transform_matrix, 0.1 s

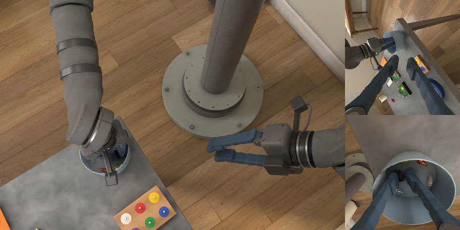R 636 6 21, -2 1 -100, 90 -44 -2, 17. L 518 222 196, 33 -69 -64, 0 68 -73, 17. Camera 697 232 859, -26 -19 -95, -59 81 1
right matrix: 0.442 0.896 -0.025 0.636 0.897 -0.442 0.007 0.006 -0.005 -0.025 -1.000 0.021; gripper: 0.017
left matrix: -0.943 0.004 0.332 0.518 -0.240 0.684 -0.689 0.222 -0.229 -0.729 -0.644 0.196; gripper: 0.017

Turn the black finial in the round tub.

right matrix: 0.238 0.971 -0.007 0.641 0.971 -0.238 -0.006 0.003 -0.007 -0.006 -1.000 0.020
